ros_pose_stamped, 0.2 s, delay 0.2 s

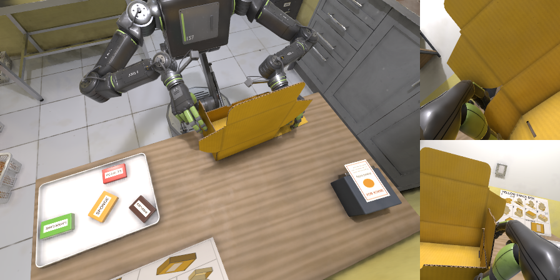R 503 -138 909, 53 37 -76, 85 -27 46, 85, tips 16 -4 124, 24 97 125, 6 95 125, -10 40 67, -22 39 60. L 605 151 871, 62 1 -79, -79 -2 -62, 38, tips 14 9 124, 19 -35 106, 4 -55 125, -10 -40 66, -21 -39 60. Base. Camera 840 -239 1447, -43 17 -89, 35 94 1
right_pose: {position: {x: 0.5029, y: -0.1379, z: 0.9093}, orientation: {x: 0.718, y: 0.604, z: 0.344, w: 0.028}}
right_gripper: {position: 0.0851}
right_thumb: {thumb_x: 0.0157, thumb_y: -0.0039, thumb_z: 0.1243}
right_index: {index_x: 0.0239, index_y: 0.0968, index_z: 0.1251}
right_middle: {middle_x: 0.0060, middle_y: 0.0954, middle_z: 0.1250}
right_ring: {ring_x: -0.0099, ring_y: 0.0402, ring_z: 0.0666}
right_little: {little_x: -0.0216, little_y: 0.0394, little_z: 0.0597}
left_pose: {position: {x: 0.6046, y: 0.1508, z: 0.8706}, orientation: {x: -0.676, y: 0.661, z: -0.229, w: 0.232}}
left_gripper: {position: 0.0385}
left_thumb: {thumb_x: 0.0137, thumb_y: 0.0087, thumb_z: 0.1239}
left_index: {index_x: 0.0185, index_y: -0.0349, index_z: 0.1059}
left_middle: {middle_x: 0.0042, middle_y: -0.0547, middle_z: 0.1248}
left_ring: {ring_x: -0.0098, ring_y: -0.0398, ring_z: 0.0663}
left_little: {little_x: -0.0212, little_y: -0.0391, little_z: 0.0599}
base: {forward: 0.0000, left: 0.0000, turn_left: 0.000}

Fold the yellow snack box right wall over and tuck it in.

right_pose: {position: {x: 0.5047, y: -0.1273, z: 0.9125}, orientation: {x: 0.672, y: 0.679, z: 0.275, w: 0.113}}
right_gripper: {position: 0.0685}
right_thumb: {thumb_x: 0.0152, thumb_y: 0.0013, thumb_z: 0.1248}
right_index: {index_x: 0.0245, index_y: 0.0959, index_z: 0.1251}
right_middle: {middle_x: 0.0060, middle_y: 0.0956, middle_z: 0.1250}
right_ring: {ring_x: -0.0100, ring_y: 0.0401, ring_z: 0.0661}
right_little: {little_x: -0.0214, little_y: 0.0395, little_z: 0.0597}
left_pose: {position: {x: 0.6076, y: 0.1521, z: 0.8548}, orientation: {x: -0.674, y: 0.658, z: -0.233, w: 0.242}}
left_gripper: {position: 0.0404}
left_thumb: {thumb_x: 0.0159, thumb_y: 0.0120, thumb_z: 0.1233}
left_index: {index_x: 0.0178, index_y: -0.0325, index_z: 0.1035}
left_middle: {middle_x: 0.0042, middle_y: -0.0545, middle_z: 0.1246}
left_ring: {ring_x: -0.0097, ring_y: -0.0400, ring_z: 0.0671}
left_little: {little_x: -0.0209, little_y: -0.0391, little_z: 0.0597}
